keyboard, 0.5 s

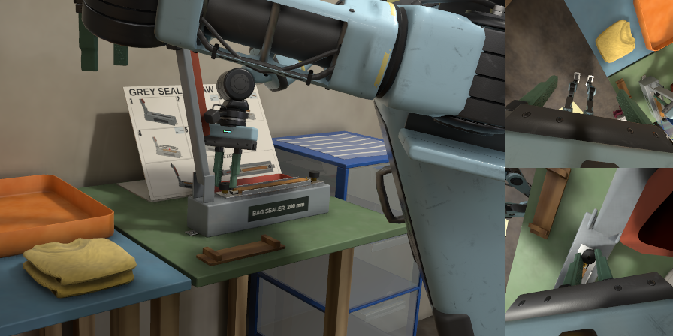R -43 338 1296, -6 98 -21, -97 0 25, 23. L -201 61 883, 0 100 0, 13 0 99, 110. Base. Camera 441, 1 23 97, 100 -4 0

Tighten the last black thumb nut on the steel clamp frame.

R> d2 s1 k1 e49 l1 x6
